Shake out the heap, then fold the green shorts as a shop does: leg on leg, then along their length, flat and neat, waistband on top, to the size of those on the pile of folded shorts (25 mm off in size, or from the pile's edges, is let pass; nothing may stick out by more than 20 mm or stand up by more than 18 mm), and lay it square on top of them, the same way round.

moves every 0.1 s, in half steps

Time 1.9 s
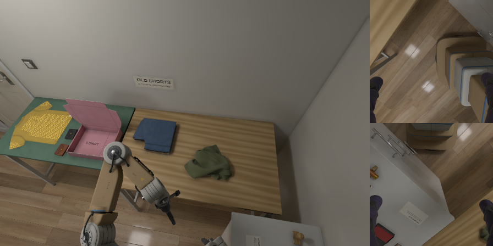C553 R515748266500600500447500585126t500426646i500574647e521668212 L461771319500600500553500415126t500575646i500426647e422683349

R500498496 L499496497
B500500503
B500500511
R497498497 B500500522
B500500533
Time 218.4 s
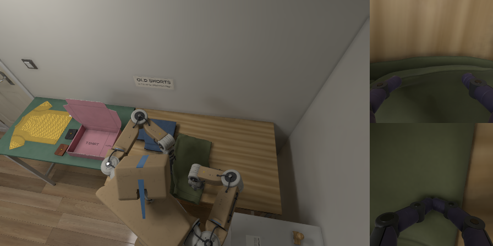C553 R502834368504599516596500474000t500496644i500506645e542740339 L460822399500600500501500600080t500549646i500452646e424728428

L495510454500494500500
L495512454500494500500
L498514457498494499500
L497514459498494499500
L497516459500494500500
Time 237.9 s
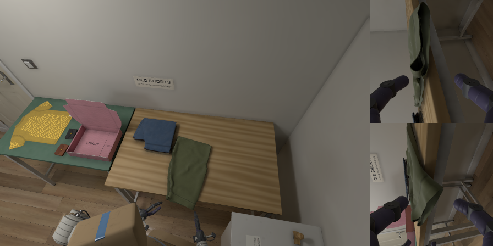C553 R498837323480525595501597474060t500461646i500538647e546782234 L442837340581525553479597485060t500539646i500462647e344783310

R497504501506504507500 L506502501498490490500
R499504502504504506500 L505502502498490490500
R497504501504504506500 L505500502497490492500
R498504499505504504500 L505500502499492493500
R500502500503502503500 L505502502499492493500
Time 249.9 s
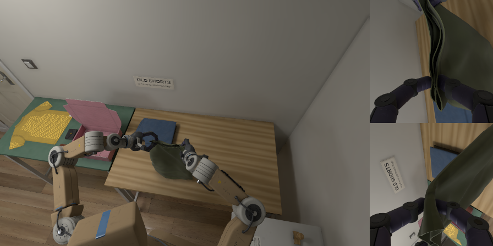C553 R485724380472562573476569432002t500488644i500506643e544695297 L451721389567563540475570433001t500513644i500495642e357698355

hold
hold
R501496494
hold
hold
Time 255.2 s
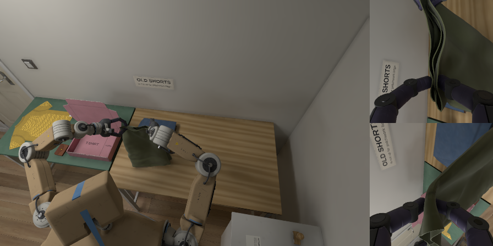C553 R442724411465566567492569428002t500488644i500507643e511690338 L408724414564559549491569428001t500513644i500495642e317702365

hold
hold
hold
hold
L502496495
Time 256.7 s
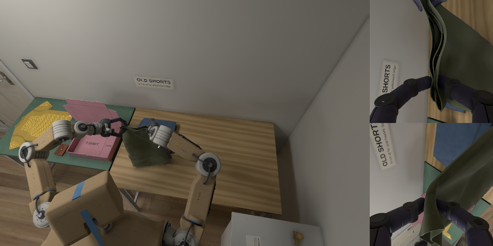C553 R442724411465566567492569428002t500488644i500507643e511690338 L408724414564559549491569428001t500513644i500495642e317702365

hold
hold
hold
hold
hold
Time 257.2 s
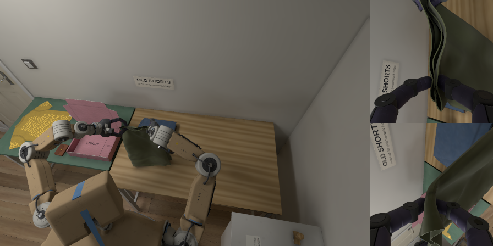C553 R442724411465566567492569428002t500488644i500507643e511690338 L408724414564559549491569428001t500513644i500495642e317702365

hold
hold
hold
hold
hold
hold
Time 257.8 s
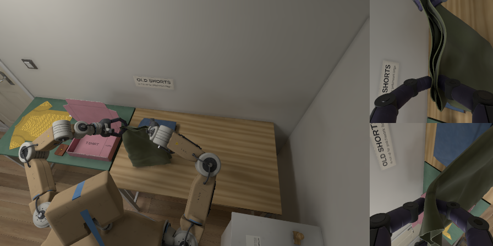C553 R442724411465566567492569428002t500488644i500507643e511690338 L408724414564559549491569428001t500513644i500495642e317702365

hold
hold
hold
hold
hold
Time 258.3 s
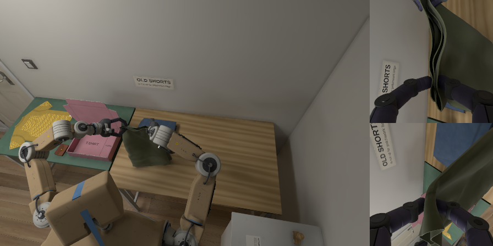C553 R442724411465566567492569428002t500488644i500507643e511690338 L408724414564559549491569428001t500513644i500495642e317702365

hold
R502496496502500501500
R502496496501500503500 L503494497501500503500
R502498495502500505500 L503490497500498504500
R504498495503500508500 L504486495501498507500
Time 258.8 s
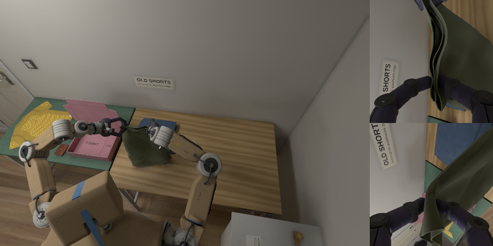C553 R442724411464564568490570429002t500488644i500507643e512691338 L408723414562560550490569428001t500513644i500495642e318701365

R504496495502500510500 L504484495502500510500
R504496495501500512500 L502484496501500512500e519470498
R502498496503500512500 L502482496501500512500e520466496
R502498496504500511500 L503482497502498510500e520468496
R502498496502500510500 L504484495502498510500e520470496
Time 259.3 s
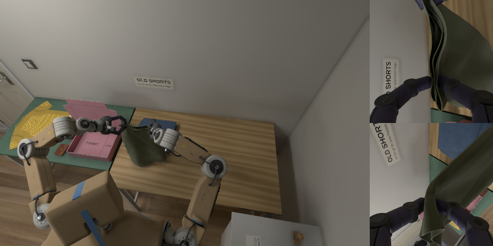C553 R442724411458559569483570430002t500488644i500507643e517695338 L408719415556565551484569429001t500513644i500495642e322693364

R502498496500500509500 L502486495502500510500e516474494
R502498496501500507500 L502488496e511478494
L501492498501500503500e509484495
L501494498501500503500
L500496496
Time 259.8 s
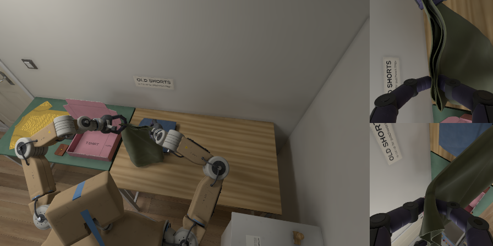C553 R442724411456557569481569431002t500488644i500507643e519697338 L409718415553567552480569430001t500513644i500495642e325688362

hold
hold
hold
hold
hold
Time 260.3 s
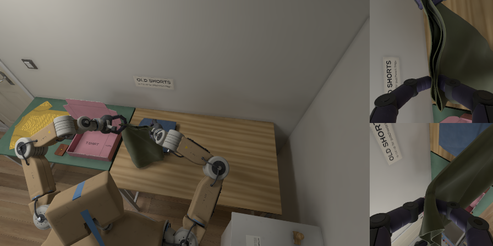C553 R442724411456557569481569431002t500488644i500507643e519697338 L409718414553567552480569430001t500513644i500495642e325688362

hold
hold
hold
hold
hold
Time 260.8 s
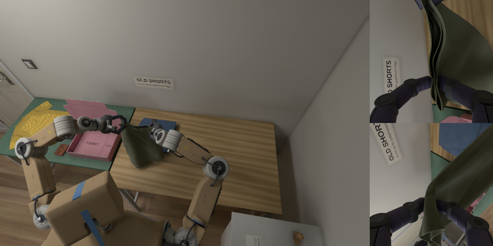C553 R442724411456557569481569431002t500488644i500507643e519697338 L409718414553567552480569430001t500513644i500495642e325688362

hold
hold
hold
hold
hold
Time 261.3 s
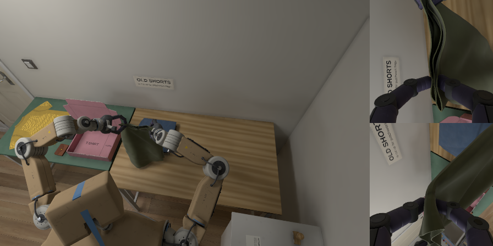C553 R442724411456557569481569431002t500488644i500507643e519697338 L409718414553567552480569430001t500513644i500495642e325688362

hold
hold
hold
hold
hold
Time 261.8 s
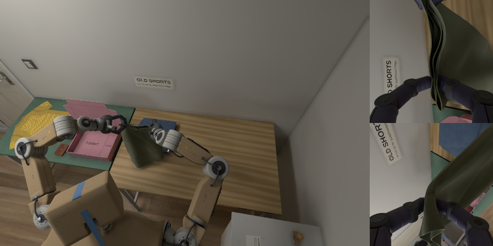C553 R442724411456557569481569431002t500488644i500507643e519697338 L409718414553567552480569430001t500513644i500495642e325688362

hold
hold
hold
hold
hold
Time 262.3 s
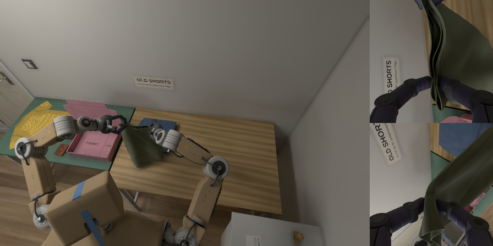C553 R442724411456557569481569431002t500488644i500507643e519697338 L409718414553567552480569430001t500513644i500495642e325688362

R502498510502500501500 L504496511503500499500
R504498524504500500500 L506496525
R508498530504502500500 L507498532504502500500
R508496530504502500500 L507496532
R506496529504502500500 L506496531507502499500
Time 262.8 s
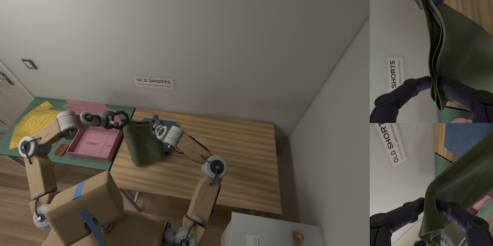C553 R444724418456555571480571433002t500488644i500507643e518698339 L410718422554566553480571432001t500513644i500495642e327689364

R506498529506502501500 L506496531507502499500
R507498532507502499500 L507498534507502499500
R508498535507504499500 L508498536507502499500
R507498532507504499500 L506500536507502499500
R507500532507504499500 L506500536508504497500
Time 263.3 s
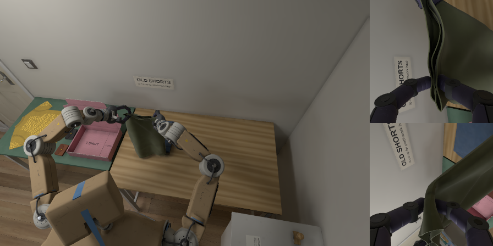C553 R446724428459551575479575437002t500488644i500507643e515700341 L412719433556562555479575437001t500513644i500495642e330691366

R507500534507504499500 L507500534508504497500
R507502532509504500500 L507502534508502497500
R508502530510502498500 L507504534508502497500
R508504530508502497500 L507506534508502497500
R506506529507504499500 L507506532508502497500
